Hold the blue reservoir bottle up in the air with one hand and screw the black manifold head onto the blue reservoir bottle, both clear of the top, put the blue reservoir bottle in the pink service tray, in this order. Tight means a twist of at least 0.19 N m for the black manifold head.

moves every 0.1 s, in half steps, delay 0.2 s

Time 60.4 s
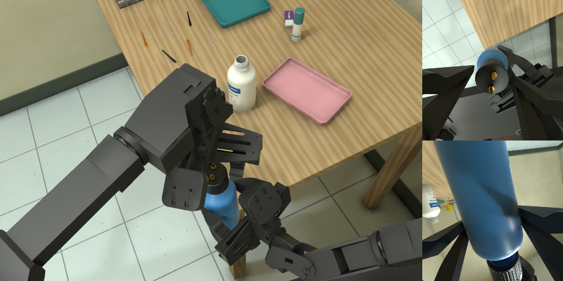C558 R485654322428525565433502426062 L486638321502600493598496478062

hold
L500468504505502496500
L497454508
L496430510
L491410510505500496500
R507468517500502506500 L476396499
R522456543502506510500 L455392479505500496500
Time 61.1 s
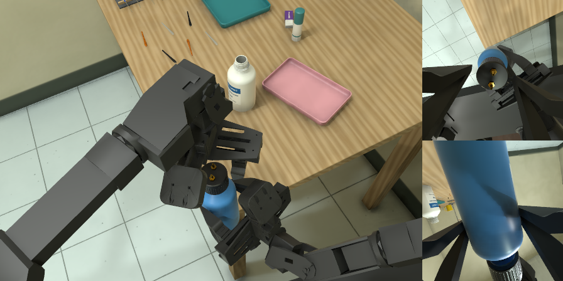C558 R485654322428525565433502426062 L486635321502600492597496477062

R544452577503510512500 L432398460507500495500
R560444612505514513500 L415404444510500494500
R572446631507518512500 L404428433
R578452635506518510500 L400446428
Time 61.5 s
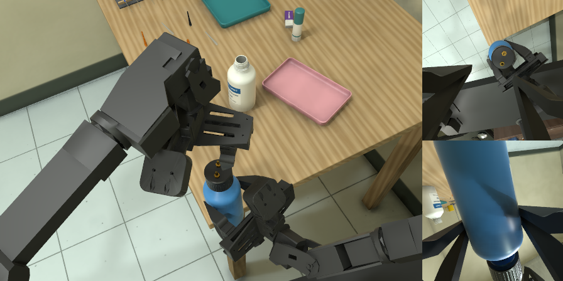C558 R487655326429525566432502427061 L481624319502600492597496477062

R578456630508516510500 L404456433
R576458625508514510500 L414462442
R573458622508514510500 L437470456
R573460622508514510500
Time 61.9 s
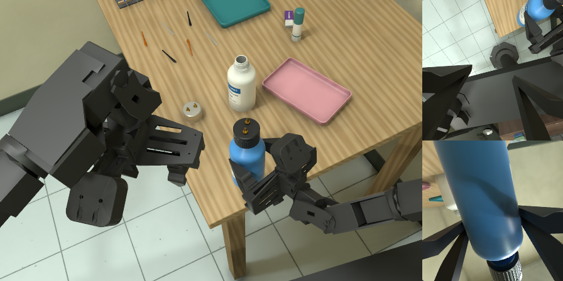C558 R500654346436523573425502433061 L467616308502600493597496477062

R573470622507514508500
R573486622507514506500
R571490622507514506500 L492482497
R563484625507514506500
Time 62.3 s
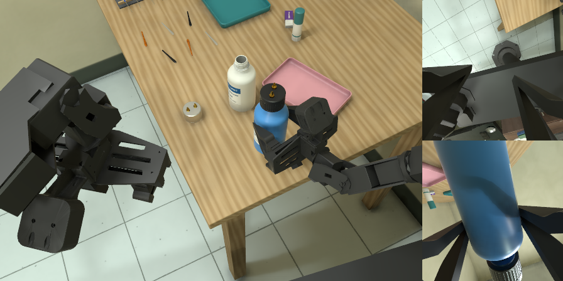C558 R511655365441521578420503439062 L460615303503600493597496477062

R564484627509514505500 L493482499
R566482627509514505500
R566476627509514507500
R564478621509514507500
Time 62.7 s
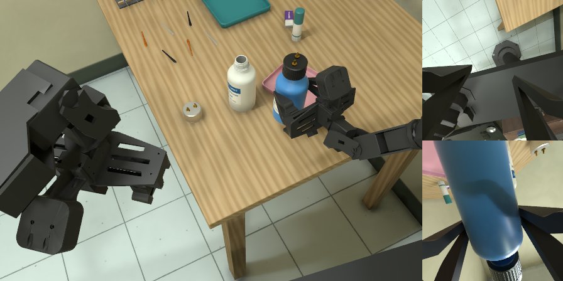C558 R523656385448519583416503446062 L460615303502600493597496477062

R554490601507512508500
R537504576507508506500
R518512549507504506500
R502512527
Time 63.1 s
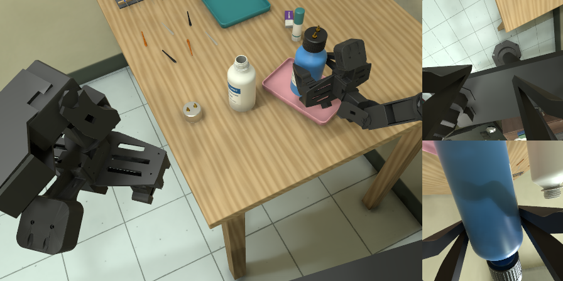C558 R535657403455517588412504453062 L460615303503600493597496477062

R495502515
hold
R493478509
hold
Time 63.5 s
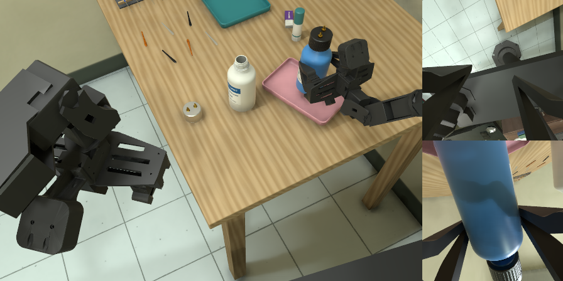C558 R538664408456517588411504455062 L460615303503600493597496477062

hold
R492476512
R492484512
R492492512
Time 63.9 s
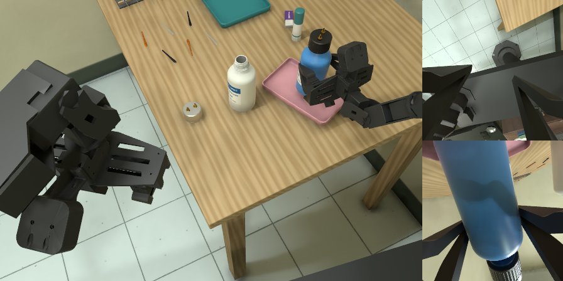C558 R538664408456516588411504455062 L460615303503600493597496477062

R494498511
R494502511
R494500511
R494496511
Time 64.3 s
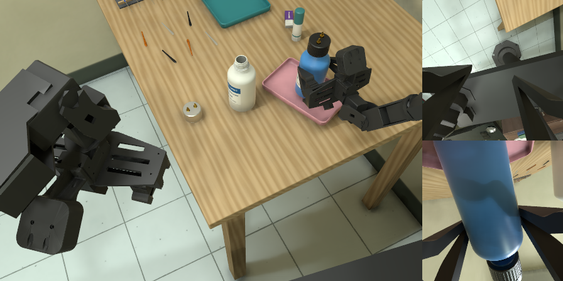C558 R538668408456517588411504455062 L460615303503600493597496477062

R492490512
hold
R494486511
hold
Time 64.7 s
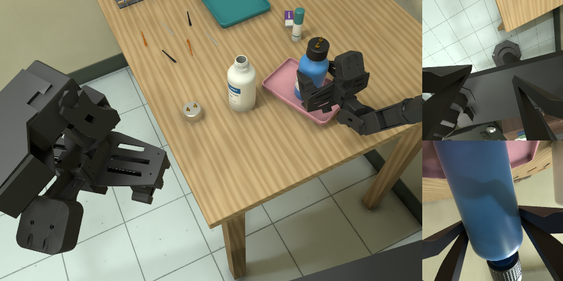C558 R537670408456515588411504455062 L460615303502600493597496477062

hold
R497484508504500505510
R497482508
R497478508
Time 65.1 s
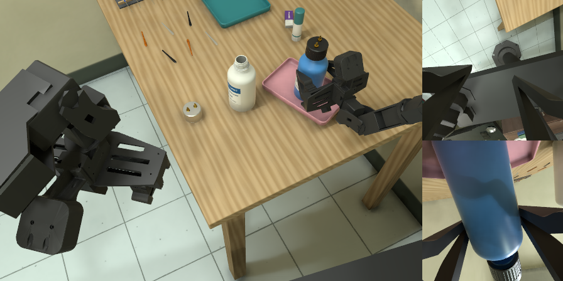C558 R537670408456515588411504455061 L460615303502600493597496477062

R497472508
R497468508
R497458499
R497446488505500507500
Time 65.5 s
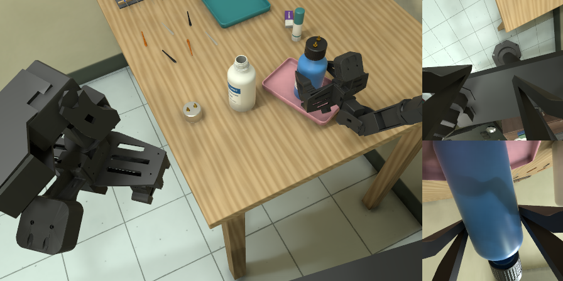C558 R537671408456515588411504455066 L460615303502600493597496477062

R499442477
R502442467
R506448461
R512452454
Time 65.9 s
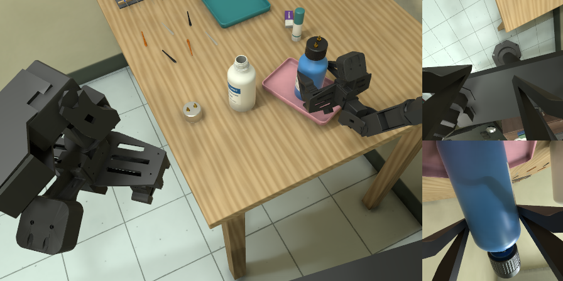C558 R538669406456515588411503455066 L460615303502600493597496477062

R520446447
R524438441
R521418446
R519398456504498505500
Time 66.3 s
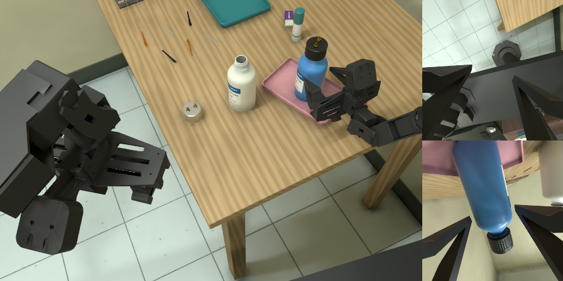C558 R541667399456515588411504455066 L460615303502600493597496477062

R512378471
R507372480
R503380486
R499398487
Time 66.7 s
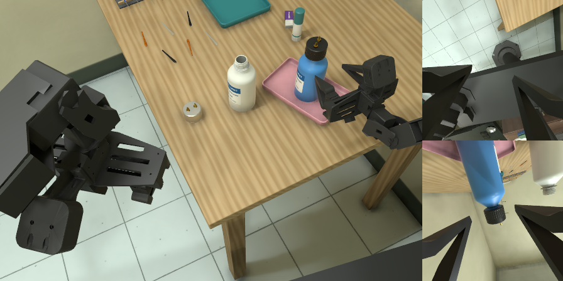C558 R545655392455515588411504454066 L460615303502600493597496477062

R498424490
hold
hold
hold
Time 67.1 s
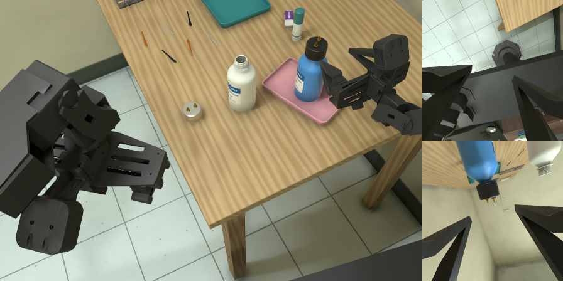C558 R545644391455515588411504454066 L460615303502600493597496477062

hold
hold
hold
hold
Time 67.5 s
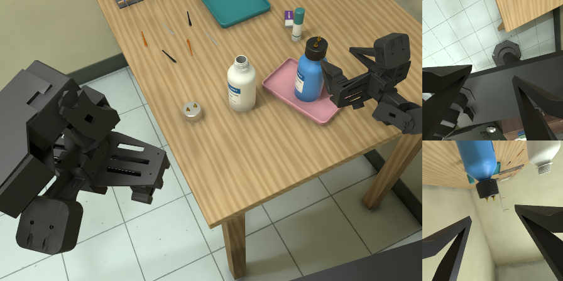C558 R545643391455515588411503454066 L460615303502600493597496477062

hold
hold
hold
hold
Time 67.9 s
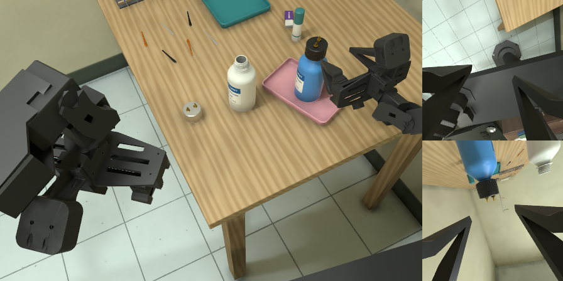C558 R545643391455515588411503454066 L460615303502600493597496477062

done
